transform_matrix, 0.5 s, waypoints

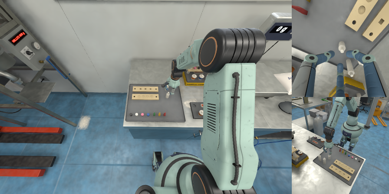R 515 35 110, 0 -1 -100, 100 2 0, 36, tips 0 -26 147, 22 13 147, -23 13 146. Base. Camera 40 213 781, 52 2 -86, 3 -100 0
matrix: -0.019 1.000 -0.001 0.515 1.000 0.019 -0.007 0.035 -0.007 -0.001 -1.000 0.110; gripper: 0.036; thumb: 0.000 -0.026 0.147; index: 0.022 0.013 0.147; middle: -0.023 0.013 0.146
base: 0.000 0.000 0.000

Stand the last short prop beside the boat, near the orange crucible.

matrix: -0.020 1.000 0.002 0.516 1.000 0.020 -0.001 0.043 -0.001 0.002 -1.000 0.104; gripper: 0.035; middle: -0.023 0.013 0.147
